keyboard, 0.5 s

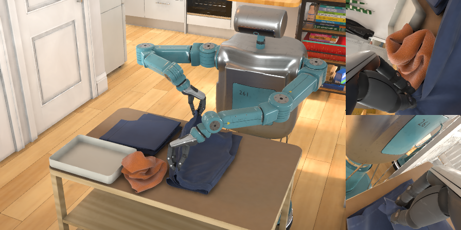R 105 929 1765, 0 100 0, 100 0 -8, 0, tips 14 37 126, 22 52 126, 3 51 127. L 10 968 1394, -18 91 -39, 98 12 -17, 0, tips 15 -37 126, 23 -51 126, 5 -50 127. Base. Camera 1829, 0 47 88, 100 0 0

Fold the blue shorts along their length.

R> d40 r54 s16 q3 x1 L> d26 r33 s12 i1 e2 l1
